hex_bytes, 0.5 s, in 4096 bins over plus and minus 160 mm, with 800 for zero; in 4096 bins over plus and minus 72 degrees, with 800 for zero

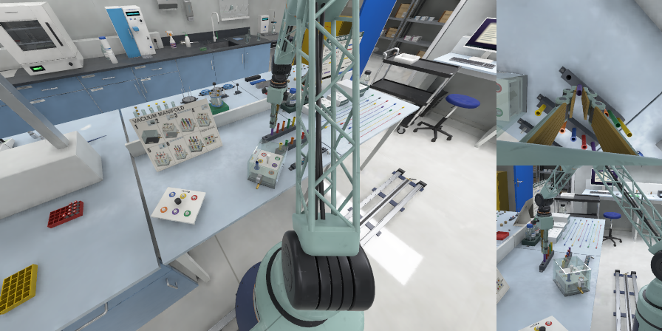R 159 606 908, 0 100 0, 40 0 92, 15. Base. Head -33 48. Camera 727, 0 74 67, 100 0 0

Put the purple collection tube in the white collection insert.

80080074A800800800FFF800800800800800
